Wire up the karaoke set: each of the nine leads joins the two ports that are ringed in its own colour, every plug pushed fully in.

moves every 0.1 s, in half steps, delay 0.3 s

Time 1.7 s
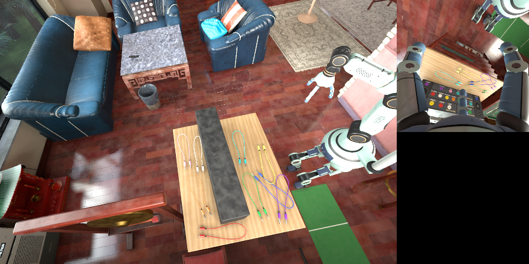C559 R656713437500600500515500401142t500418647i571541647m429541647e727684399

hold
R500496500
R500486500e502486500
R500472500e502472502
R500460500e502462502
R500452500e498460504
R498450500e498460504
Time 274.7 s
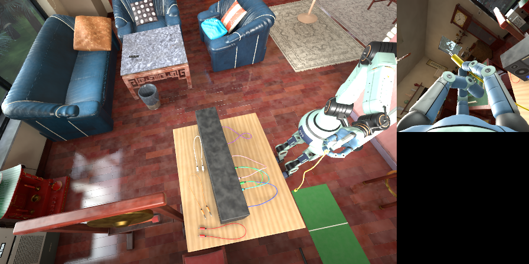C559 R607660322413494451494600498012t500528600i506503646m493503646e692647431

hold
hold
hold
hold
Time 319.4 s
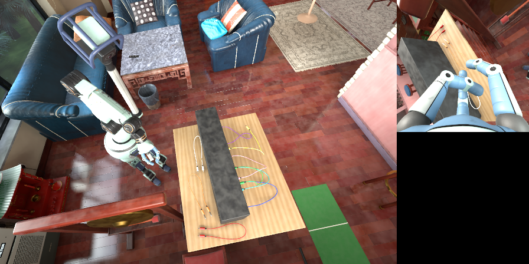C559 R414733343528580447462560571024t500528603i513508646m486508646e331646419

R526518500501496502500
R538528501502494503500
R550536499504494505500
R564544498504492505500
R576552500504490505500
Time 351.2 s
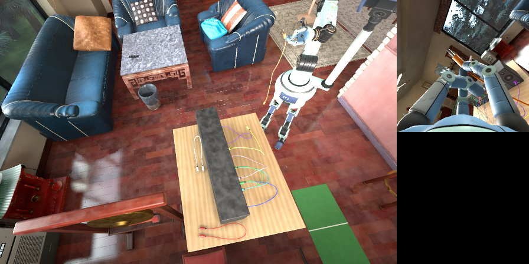C559 R610654489404484478484599496013t500528602i507504646m493505646e706664579

B520538462
B520539461
B520539461
B520539461
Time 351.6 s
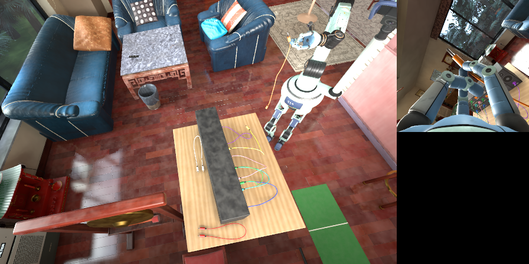C559 R614654480402484489484599498013t500528602i507504646m493505646e719664559

B520538461
B519538462
B519538462
B519538463
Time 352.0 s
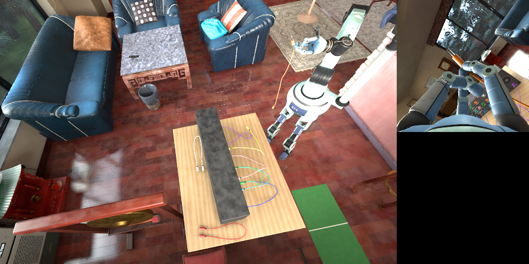C559 R617654471401484501484599500013t500528602i507504646m493505646e731664537

B519537463
B519536463
B518535465
B517535466
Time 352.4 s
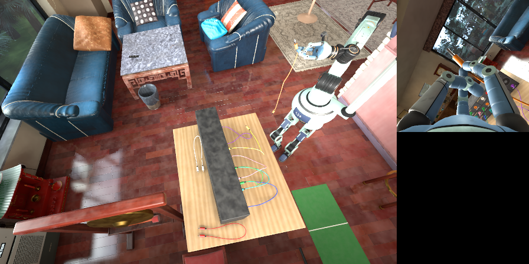C559 R619654462402484513484599502013t500528602i507504646m493505646e739664514

B517534467
B517532468
B516530470
B514529471
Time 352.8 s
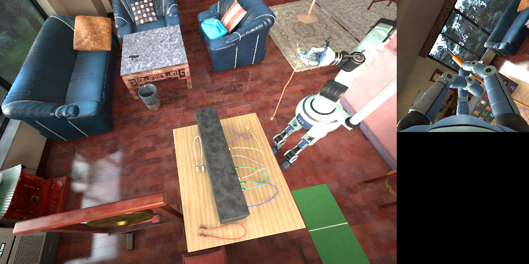C559 R619654453404484523484599503013t500528602i507504646m493505646e745664492

B513527473
B513525474
B512524476
B510522479
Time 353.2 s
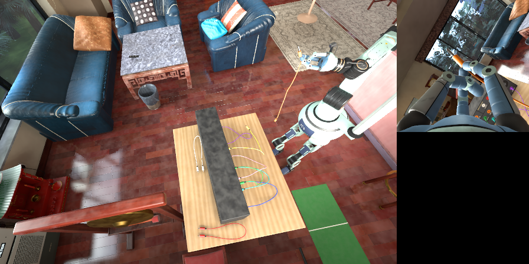C559 R619654446407484532485599505013t500528602i507504646m493505646e748664474

B509520481
B508517483
B508515485
B507512487
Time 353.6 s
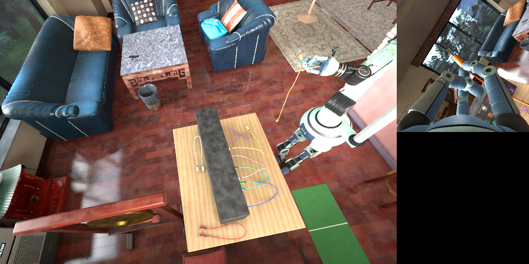C559 R618654440409484539485599506013t500528602i507504646m493505646e749664460

B505510490
B503508492
B502506495
B502503497
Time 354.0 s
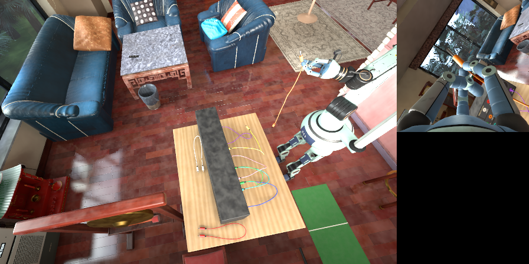C559 R617654437411484543485599507013t500528602i507504646m493505646e749664452

hold
hold
hold
hold
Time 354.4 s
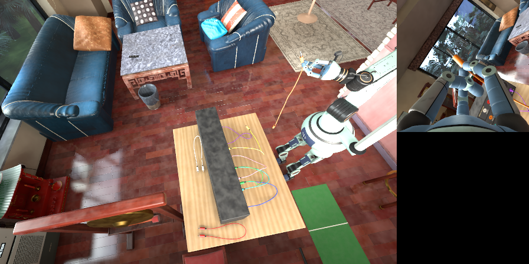C559 R618654436412484544485599507013t500528602i507504646m493505646e748664449

hold
hold
hold
hold
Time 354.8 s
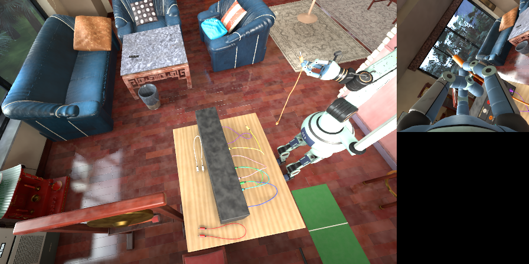C559 R618654436412484544485599507013t500528602i507504646m493505646e749664450

hold
hold
hold
hold
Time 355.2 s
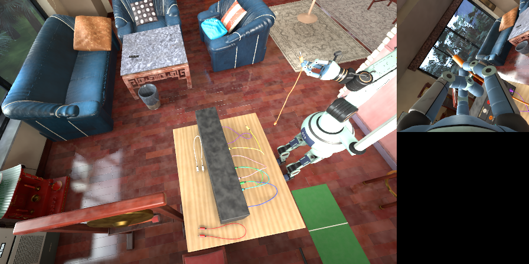C559 R617654436412484544485599507013t500528602i507504646m493505646e749664450

hold
hold
hold
hold
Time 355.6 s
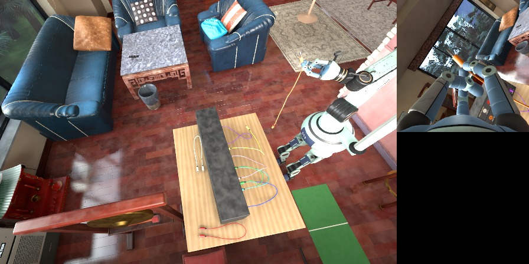C559 R617654436412484544485599507013t500528602i507504646m493505646e749664450

hold
hold
hold
hold
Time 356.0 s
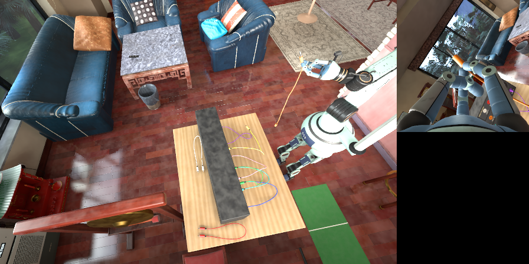C559 R617654436412484544485599507013t500528602i507504646m493505646e749664450

hold
hold
hold
hold
